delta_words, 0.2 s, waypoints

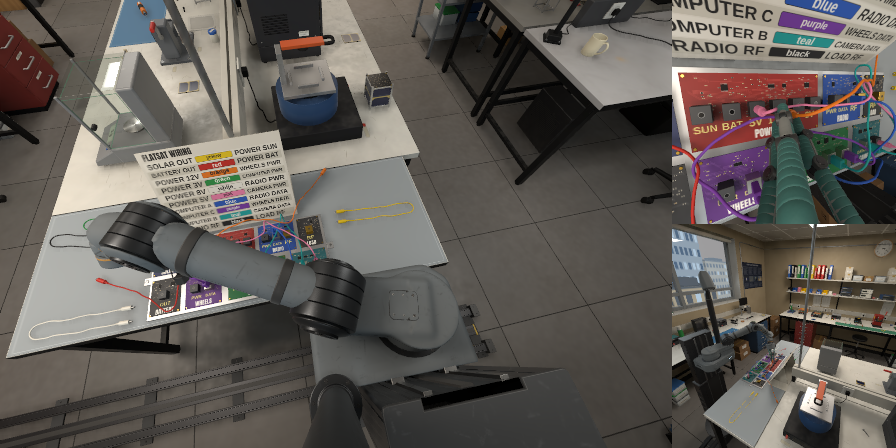R -379 772 328, 26 88 39, 48 -47 74, 16. Base. Camera 1707, 0 89 46, 100 0 0

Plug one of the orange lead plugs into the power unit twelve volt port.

R left 1 down 4 tipaway 0 close 6 B500500500
